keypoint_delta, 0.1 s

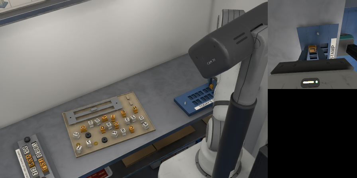R 369 1119 1204, 0 100 0, 50 0 -87, 32. Base. Camera 1159, -3 68 73, 100 4 0

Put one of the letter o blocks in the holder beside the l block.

R500495500 B500500500
